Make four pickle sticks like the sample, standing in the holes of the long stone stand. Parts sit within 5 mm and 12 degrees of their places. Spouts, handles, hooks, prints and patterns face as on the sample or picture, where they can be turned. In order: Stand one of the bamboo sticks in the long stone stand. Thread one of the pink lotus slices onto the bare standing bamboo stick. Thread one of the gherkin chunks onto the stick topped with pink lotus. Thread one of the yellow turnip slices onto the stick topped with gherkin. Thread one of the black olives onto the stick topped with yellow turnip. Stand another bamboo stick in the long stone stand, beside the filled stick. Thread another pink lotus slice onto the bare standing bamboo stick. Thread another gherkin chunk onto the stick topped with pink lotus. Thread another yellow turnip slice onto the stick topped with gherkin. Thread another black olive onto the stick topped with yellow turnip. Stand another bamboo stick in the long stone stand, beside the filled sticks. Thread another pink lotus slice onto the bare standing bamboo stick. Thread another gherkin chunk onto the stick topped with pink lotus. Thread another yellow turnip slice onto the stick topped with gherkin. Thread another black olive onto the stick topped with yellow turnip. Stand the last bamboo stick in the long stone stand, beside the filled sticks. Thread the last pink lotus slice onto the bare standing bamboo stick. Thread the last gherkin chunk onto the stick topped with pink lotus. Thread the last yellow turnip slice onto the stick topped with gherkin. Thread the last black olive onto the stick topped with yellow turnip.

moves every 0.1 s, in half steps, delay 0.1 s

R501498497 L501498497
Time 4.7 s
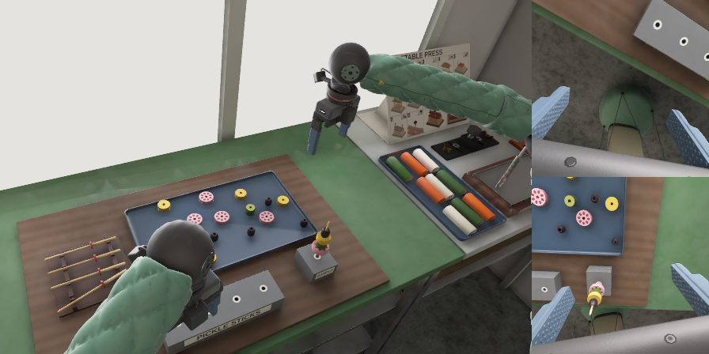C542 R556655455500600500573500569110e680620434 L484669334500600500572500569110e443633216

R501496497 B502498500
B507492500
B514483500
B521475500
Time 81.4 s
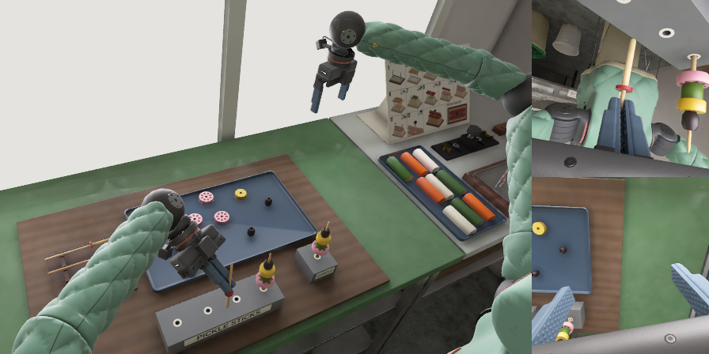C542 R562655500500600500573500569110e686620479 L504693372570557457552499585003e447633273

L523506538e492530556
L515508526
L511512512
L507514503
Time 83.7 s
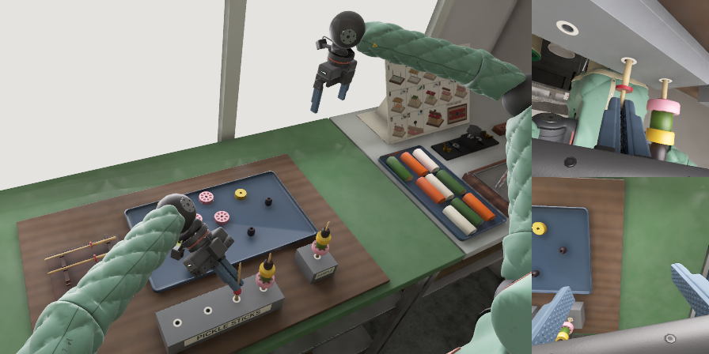C542 R562655500500600500573500569110e686620479 L509706380570557457553500585003e445642283

hold
hold
L501498497501500502505
hold
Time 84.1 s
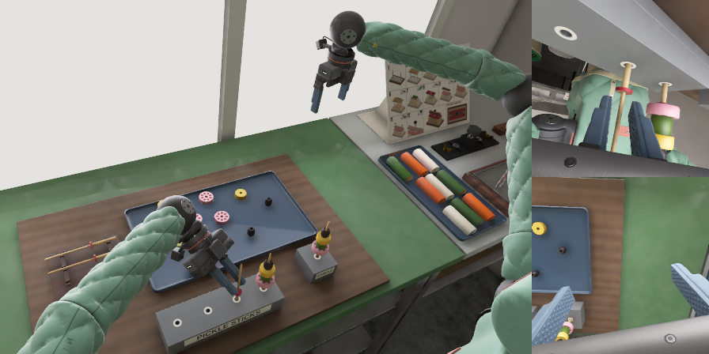C542 R562655500500600500573500569110e686620479 L509706380570557457553500585025e445642283

hold
hold
hold
hold
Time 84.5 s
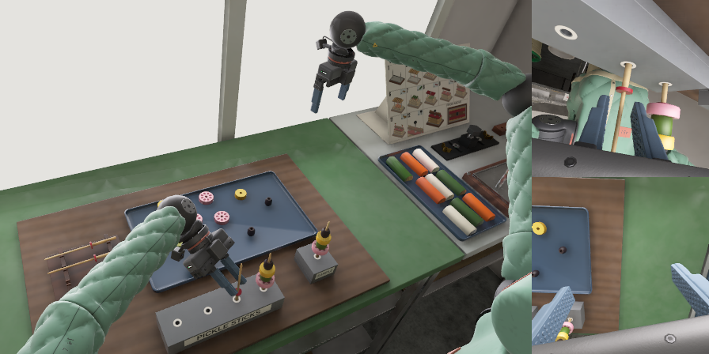C542 R562655500500600500573500569110e686620479 L509706380570558457553500585025e445642283

hold
hold
hold
hold
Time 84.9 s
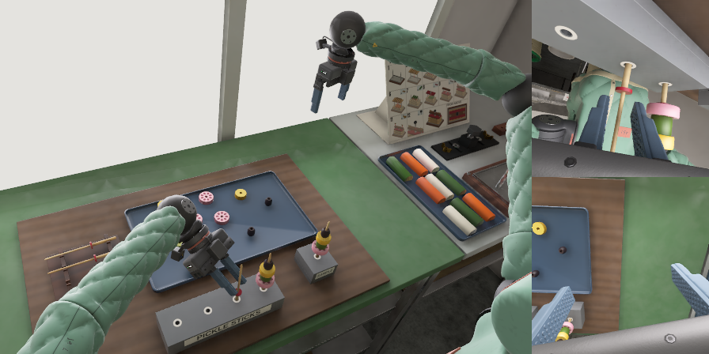C542 R562655500500600500573500569110e686620479 L509706380570558457553500585025e445642283

hold
L489492505
L473484514
L457476526
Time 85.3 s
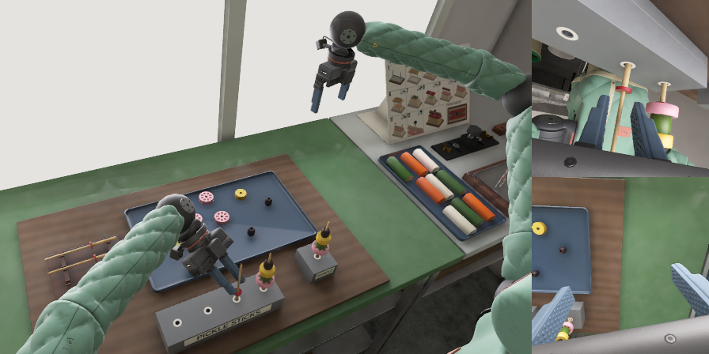C542 R562655500500600500573500569110e686620479 L507705381570558457553500585025e445642283

L450476541501498502531e504496538
L458486567503492508500e509490559
L474500590505486514500e512490579
L489512604506482520500e507512582
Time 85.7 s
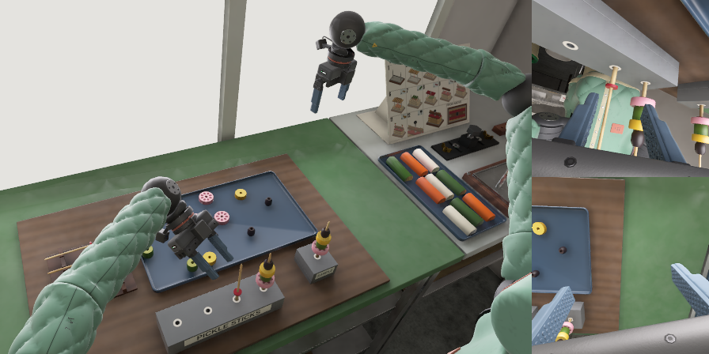C542 R562655500500600500573500569110e686620479 L498702395569562462548501588056e447639293

L495518607507480522500e505528579
L497522610507478522500
L498522608509478520500
L498520608510478522500e524494585
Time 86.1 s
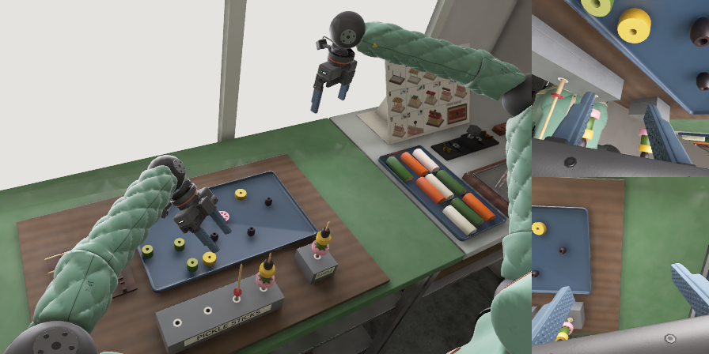C542 R562655500500600500573500569110e686620479 L497706415564571473537503593056e448642304

L496520609510478522500e529492589
L496520609507478522500e532494590
L496522604507480522500e532502590
L496526587508482519500e528506577
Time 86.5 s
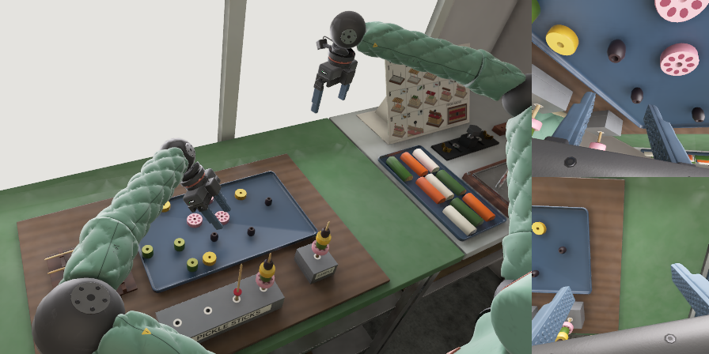C542 R562655500500600500573500569110e686620479 L496711440555583487521502598056e455638323

L497532567507486514500e523514562
L498532540506490508500e514520546
L501526516
L499518503501498502500
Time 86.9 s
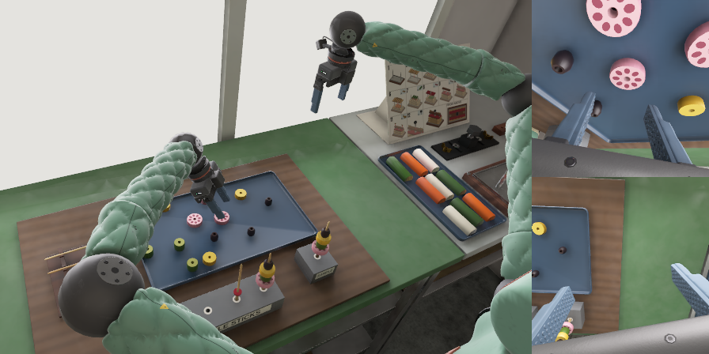C542 R562655500500600500573500569110e686620479 L496717450550586493514500599056e458639329

L499510498
L501502497
hold
hold
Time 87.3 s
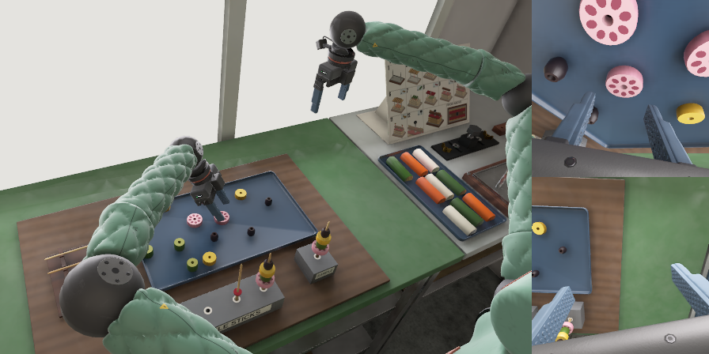C542 R562655500500600500573500569110e686620479 L496720450550587493514500599056e458640330

hold
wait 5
L498506497
L498518497500500500494
L501526497
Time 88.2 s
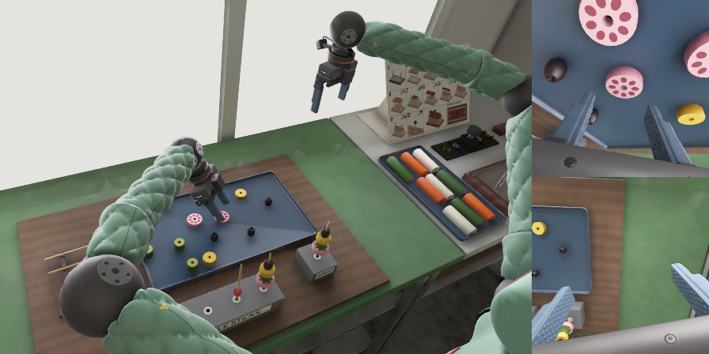C542 R562655500500600500573500569110e686620479 L496721450550587493514500599056e457641330

L501524497
L501522497500500500494
L501516497
L501508497501500502494
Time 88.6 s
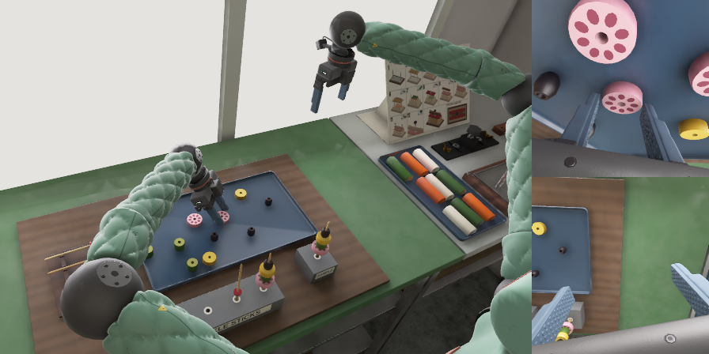C542 R562655500500600500573500569110e686620479 L496726450550586493514500599047e457643331

Le505508514
L501498497500500500494
L501498497
L501498497500500500495
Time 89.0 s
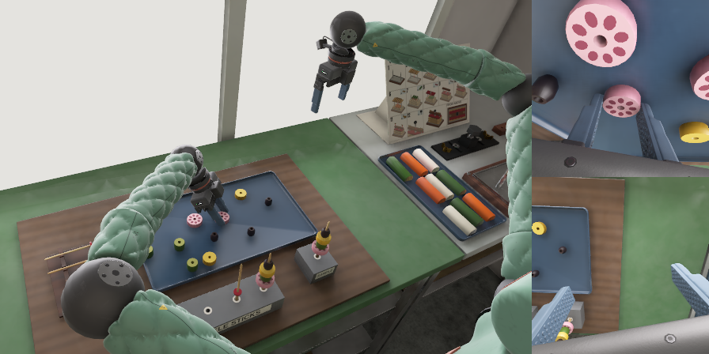C542 R562655500500600500573500569110e686620479 L496727450550587493514500599038e457644331

hold
hold
hold
L501482497
L501462497
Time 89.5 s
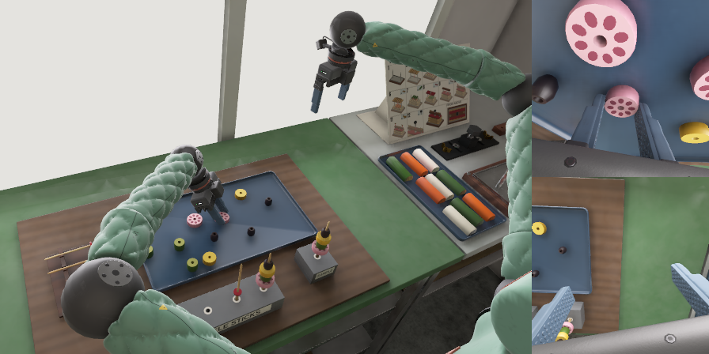C542 R562655500500600500573500569110e686620479 L496726450549587493514500599035e457643331

L500436493e508480504
L500418486500502500500e508470497
L503408464502506499500e503464479
L503410440502510499500
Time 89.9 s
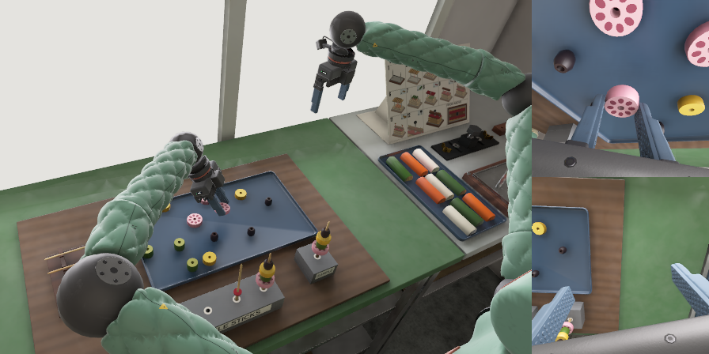C542 R562655500500600500573500569110e686620479 L496711447549587493515500599035e458635327

L503422416500514500500
L503436401500516500500
L504446396500518500500e486482432
L506446395500518500500e488480429
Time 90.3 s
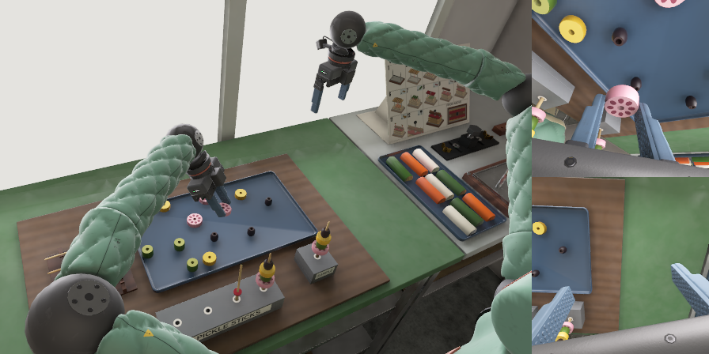C542 R562655500500600500573500569110e686620479 L497698429548587488526499597035e454629310

L508446393497518499500e490484432
L506446395497518499500e489490430
L505446393499518498500e491492429
L505446393500518500500e494492427
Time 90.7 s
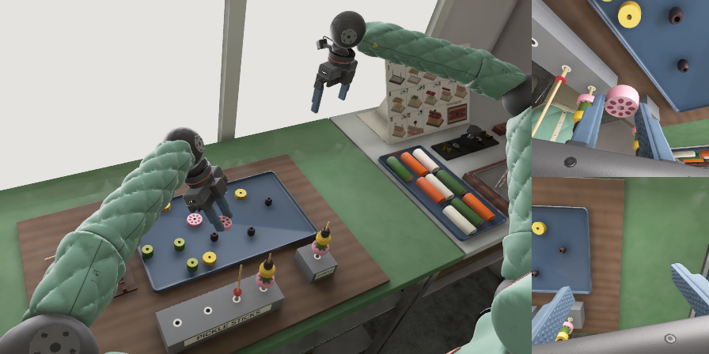C542 R562655500500600500573500569110e686620479 L498688410546587483536500593035e453625297

L505450400500516500500e496496433
L503458416499514498500e497500446
L501466434499512498500
L502474450497510499500
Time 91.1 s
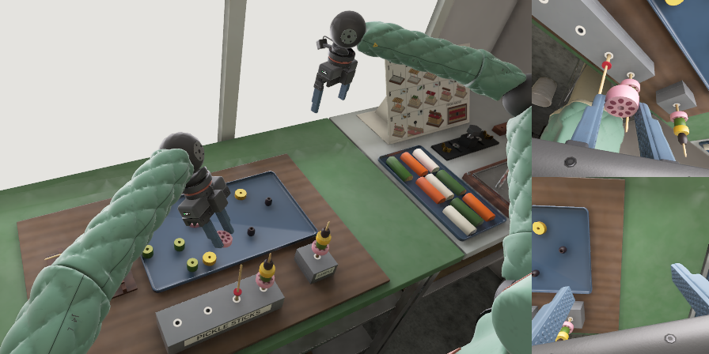C542 R562655500500600500573500569110e686620479 L498679392545587478545499589035e452623280

L503484469
L502490482500504500500
L500494490
L501496494500500500500
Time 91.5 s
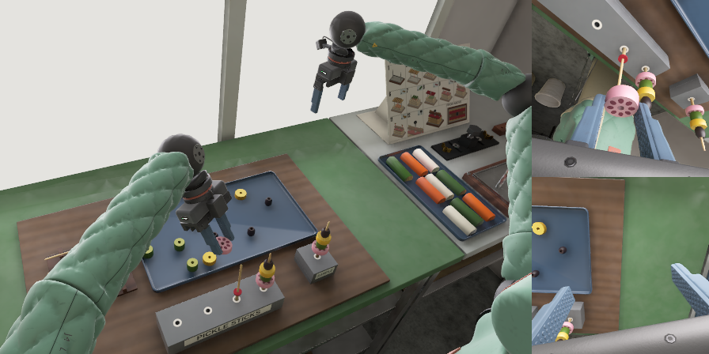C542 R562655500500600500573500569110e685620479 L498676386543587476549499587035e452623274

hold
L501496497
L502496496
L517498489
L530500480
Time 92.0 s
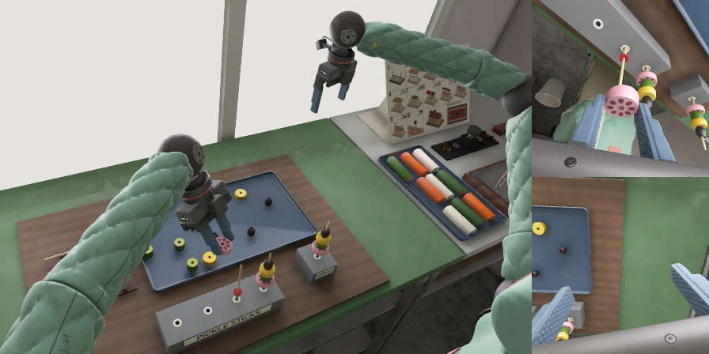C542 R562655500500600500573500569110e685620479 L499676386544587476549500587035e452623274

L544502473e501498497
L547502470e501498497
L538506477e499500503
L523512484
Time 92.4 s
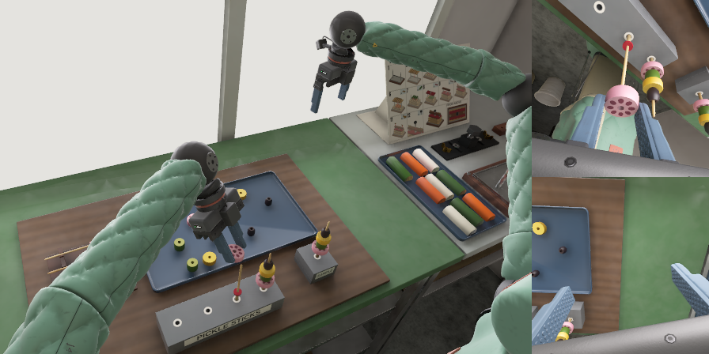C542 R562655500500600500573500569110e686620479 L506677381544587476549500587035e452622271

L512518492
L504520495
L501520497
L501518497500500500518
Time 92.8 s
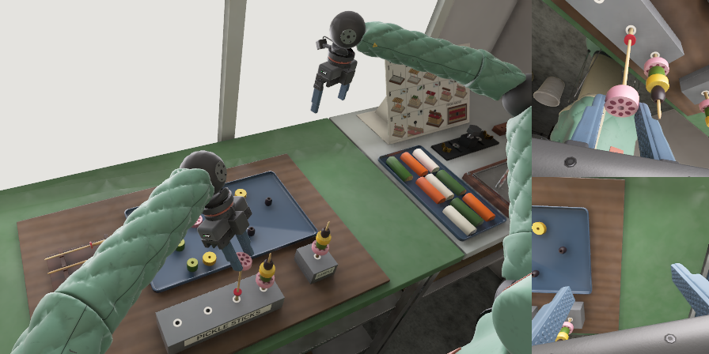C542 R562655500500600500573500569110e685620479 L509681379544587476549500587035e451623271

hold
hold
hold
hold
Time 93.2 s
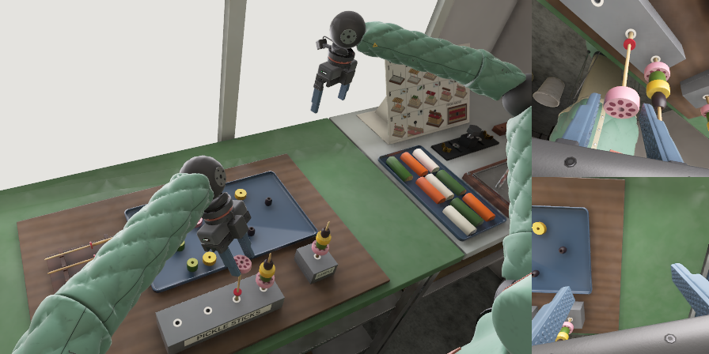C542 R562655500500600500573500569110e686620479 L509683379544587476549500587053e451624271

hold
hold
hold
L499482498508500512500
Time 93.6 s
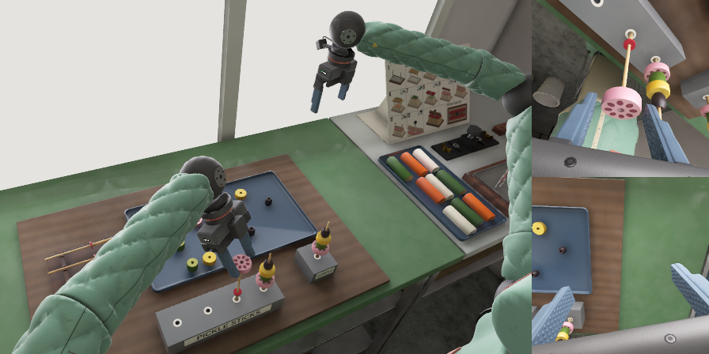C542 R562655500500600500573500569110e686620479 L509683379544587476549500587053e451624271

L497470499515500526500
L499466498518500534500e520458491
L501476497518500534462e520462494
L499486498517500532500e517468493
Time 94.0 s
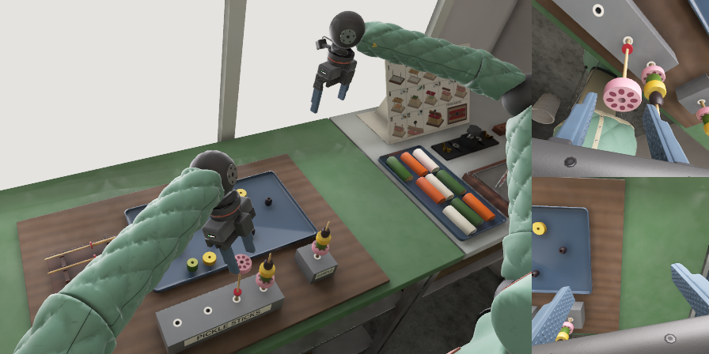C542 R562655500500600500573500569110e686620479 L509678380528595484549500587053e455617267

L498498501519500531500e514476495
L497504499519500531500
L497506499517500529500
L499502498512500521500
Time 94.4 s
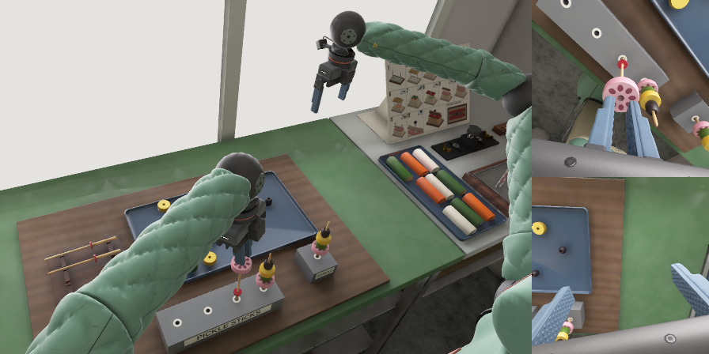C542 R562655500500600500573500569110e685620479 L509678380509599495549500587015e457613265

hold
hold
hold
hold
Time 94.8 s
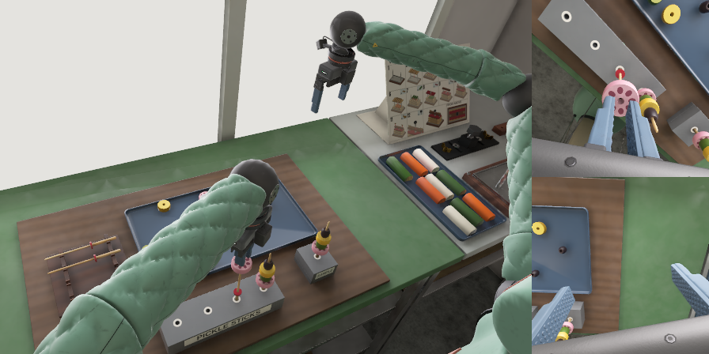C542 R562655500500600500573500569110e685620479 L509679380500600500549500587015e459611264

L499498496
L499500496
hold
hold
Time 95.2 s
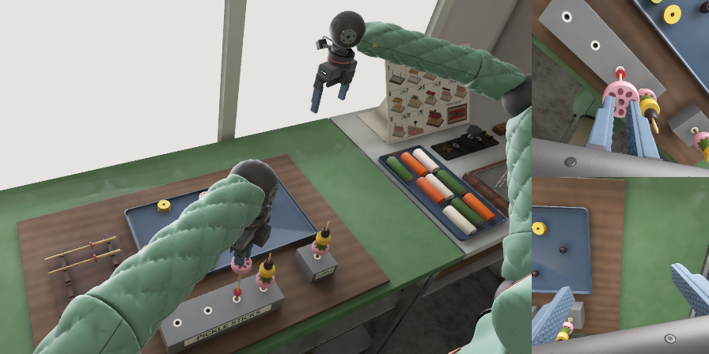C542 R562655500500600500573500569110e685620479 L508679380500600500549500587015e458611264

hold
L501508497
L501516497
L501524497
L501526497
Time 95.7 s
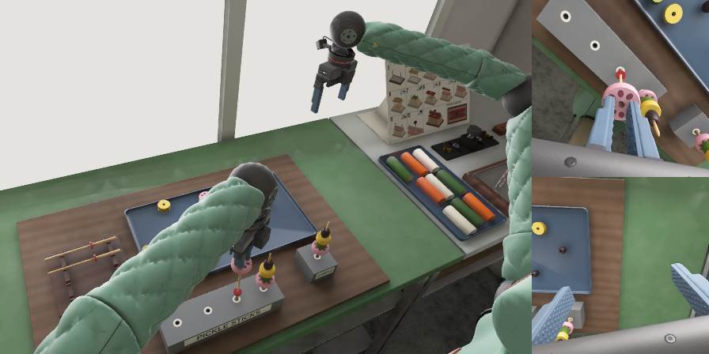C542 R562655500500600500573500569110e685620479 L508681380500600500549500587015e458612265

L501536497e492510517
L501546497
L501552497
L501556497
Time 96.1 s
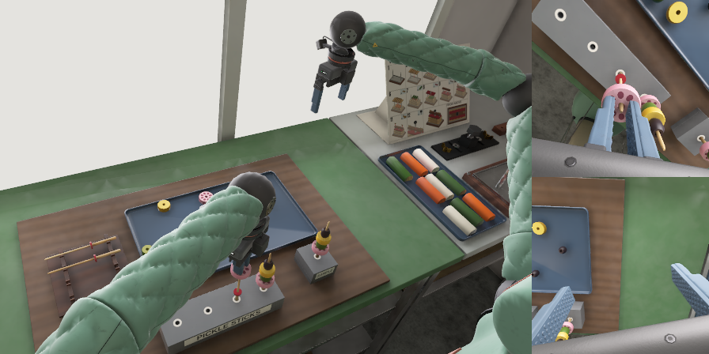C542 R562655500500600500573500569110e685620479 L508689380500600500549500587015e456614267

L499554498
L501554497e489520522
L501546497
L501534497
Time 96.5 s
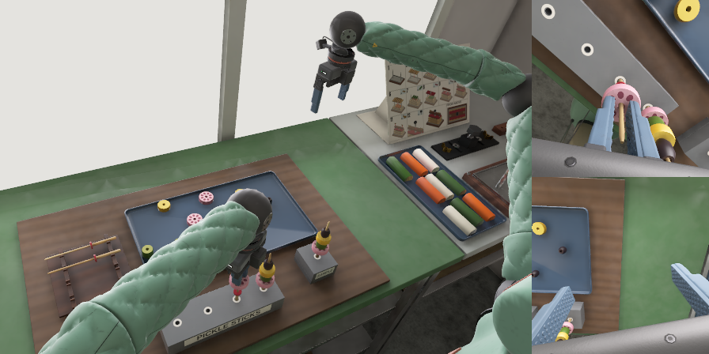C542 R562655500500600500573500569110e685620479 L508698380500600500549500587015e455617268

L499520496
L501508497
hold
L501500497
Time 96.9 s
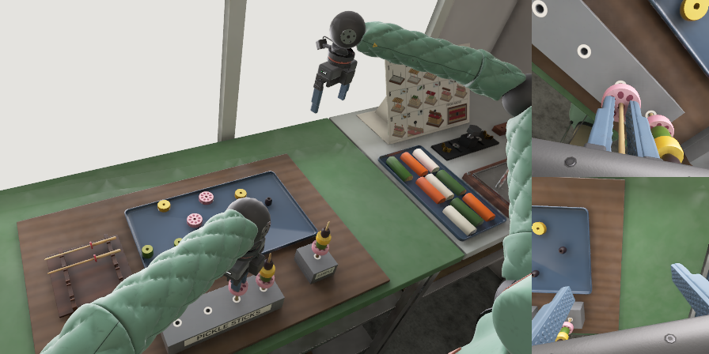C542 R562655500500600500573500569110e685620479 L508703380500600500549500587015e454619270

L501500497499500498500
L502496496494500492500
L504492495490500482500
L504492495488500475500
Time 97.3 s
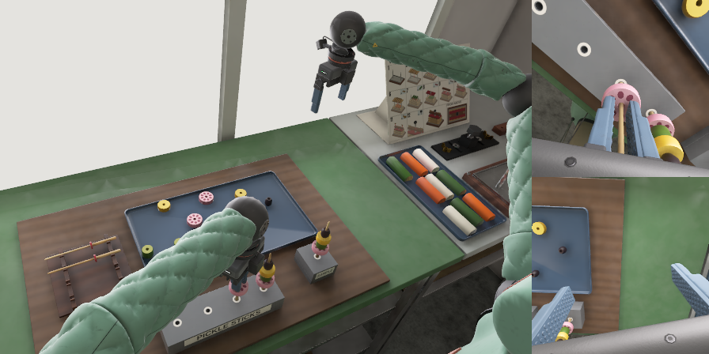C542 R562655500500600500573500569110e685620479 L509702380506600497549500587015e453620270

L504494495484500470500
L506494494482500466500e486530519
L507494496482500466500
L507494496483500471500
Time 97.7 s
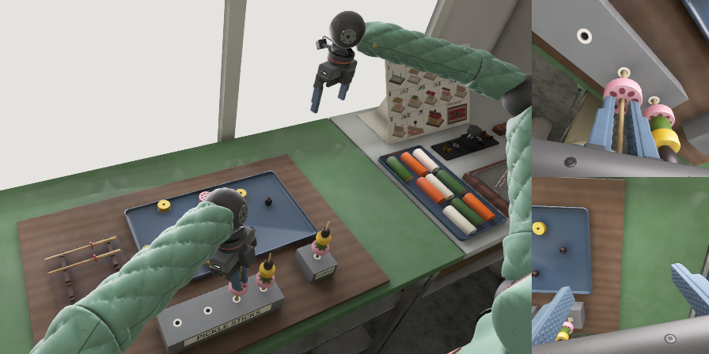C542 R562655500500600500573500569110e685620479 L509702379525596486549500587015e451625271

L507498496486500476500
L504506495493500486500
L501516494
L501522497
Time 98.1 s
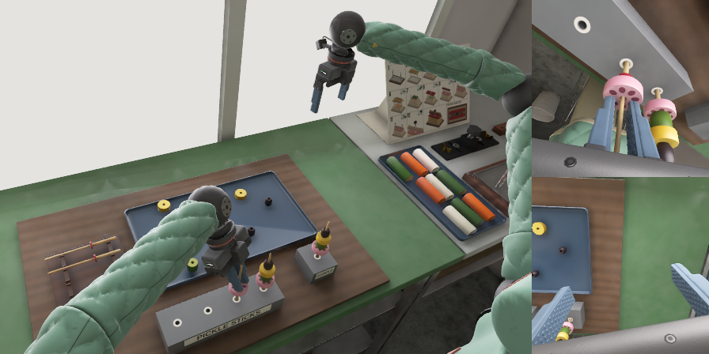C542 R562655500500600500573500569110e686620479 L510703379539590479549500587015e449630273

L501526497
L501520497
hold
hold
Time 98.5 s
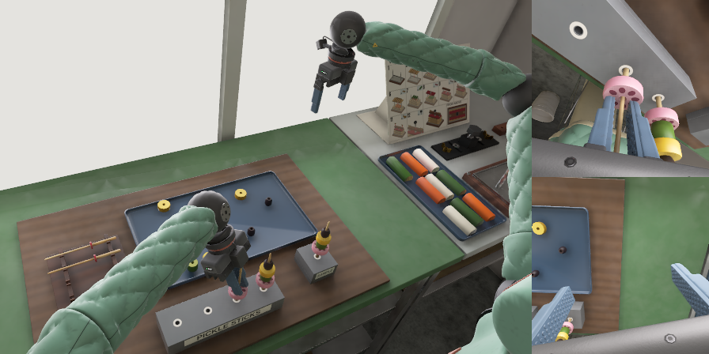C542 R562655500500600500573500569110e685620479 L510706379539590479549500587015e448631273

hold
L501494497
L499486498e502494511
L486482505e502492511
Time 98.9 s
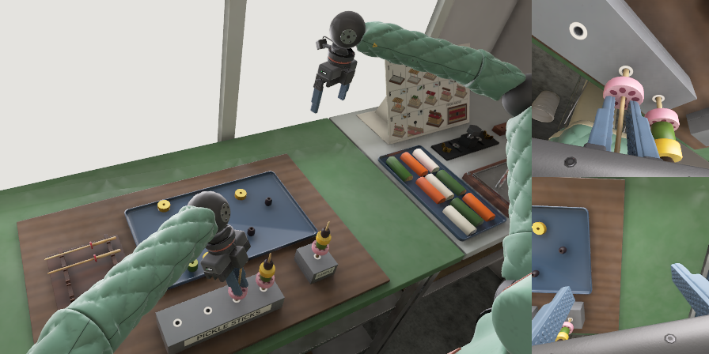C542 R562655500500600500573500569110e685620479 L510705379538590479549500587015e448631273

L473480514
L453478527500498500500
L436478538500494500526
L428500554499484498500e496512537
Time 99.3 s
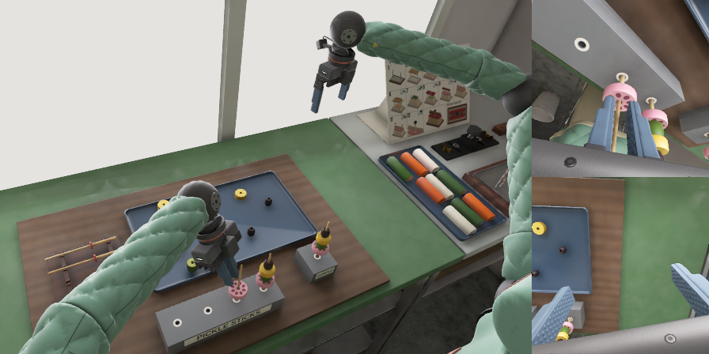C542 R562655500500600500573500569110e686620479 L503702384539590479548500588015e449630274

L428526565498472494500e494520545
L431542573498464494500e491528552
L436546573498464494500e490536553
L445550561499468496500e490536550
